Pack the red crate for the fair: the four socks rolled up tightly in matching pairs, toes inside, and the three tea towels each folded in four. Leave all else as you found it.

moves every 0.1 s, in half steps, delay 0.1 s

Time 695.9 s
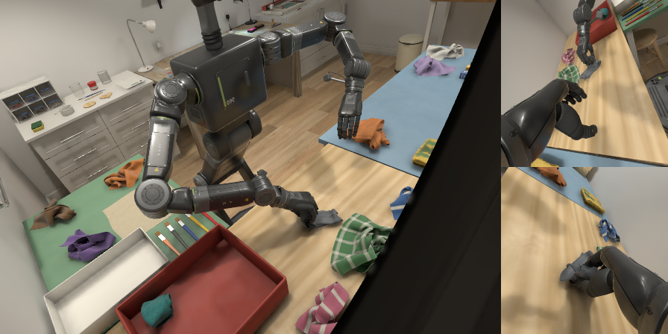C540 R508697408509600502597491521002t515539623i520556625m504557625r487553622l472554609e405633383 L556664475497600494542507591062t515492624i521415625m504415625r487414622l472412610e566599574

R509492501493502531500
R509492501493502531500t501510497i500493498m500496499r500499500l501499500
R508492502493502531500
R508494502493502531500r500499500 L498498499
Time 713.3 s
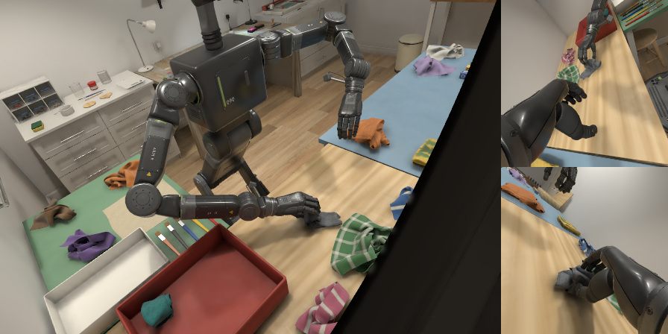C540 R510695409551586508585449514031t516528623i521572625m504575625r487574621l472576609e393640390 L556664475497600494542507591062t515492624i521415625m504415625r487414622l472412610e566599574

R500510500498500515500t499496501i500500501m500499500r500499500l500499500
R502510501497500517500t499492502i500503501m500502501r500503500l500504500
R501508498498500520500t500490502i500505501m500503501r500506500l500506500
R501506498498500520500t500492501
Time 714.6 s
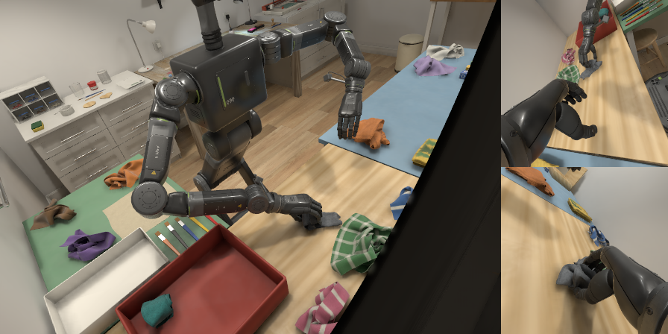C540 R510699409531595505594469515043t515518625i521575626m504575626r487576621l472578609e399638387 L556664475497600494542507591062t515492624i521415625m504415625r487414622l472412610e566599574

R504490500497500521500e532478482
R503492499496500523500e532484486
R502492501497500521500e532486489
R502492501497500521500e534486490
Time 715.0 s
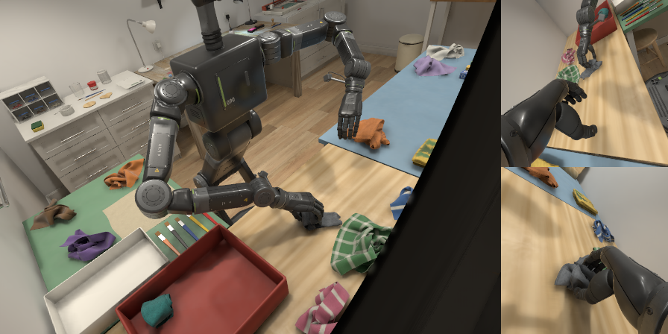C540 R510698409517599502597483515043t515518625i521575626m504575626r487576621l472578609e405634384 L556664475497600494542507591062t515492624i521415625m504415625r487414622l472412610e566599574

R502494501497500521500
R503492499497500521500
R503492499498500520500
R504492500498500520500
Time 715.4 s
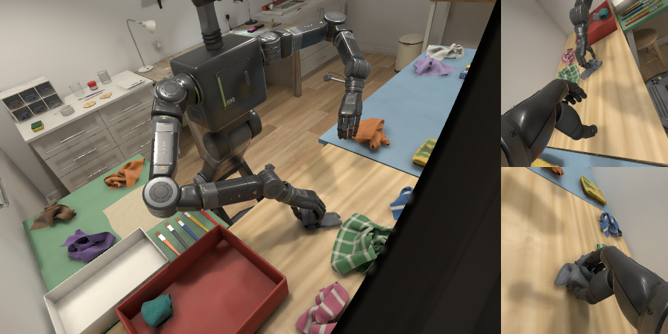C540 R510697409502600500599498516043t515518625i521575626m504575626r487576621l472578609e412631382 L556664475497600494542507591062t515492624i521415625m504415625r487414622l472412610e566599574

R503494502498500520500
R503494499496500519500
R503494499496500519500
R504492500497500521500
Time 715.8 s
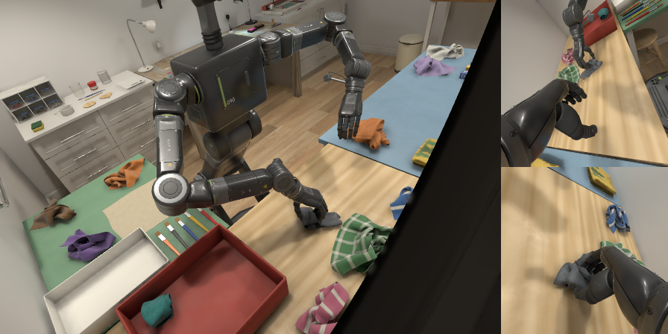C540 R510696409487599498598513516043t515518625i521575626m504575626r487576621l472578609e420629381 L556664475497600494542507591062t515492624i521415625m504415625r487414622l472412610e566599574

R504494500497500521500
R503494502497500521500
R504494500498500520500
R504494500498500520500
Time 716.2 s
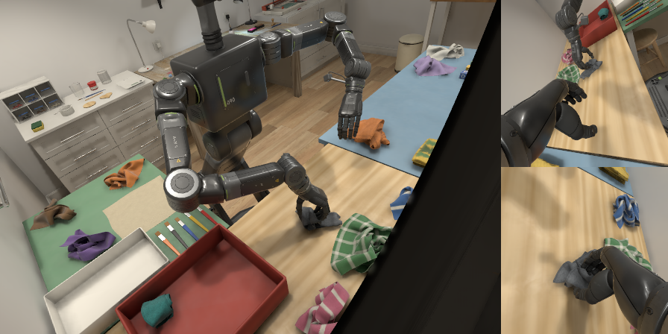C540 R511695409472596496595528515043t515518625i521575626m504575626r487576621l472578609e429627382 L556664475497600494542507591062t515492624i521415625m504415625r487414622l472412610e566599574

R503494499497500521500
R503494502497500521500
R506496501496500523500
R507496500494500525500t500503500i500497500m500497500r500497500l500498500
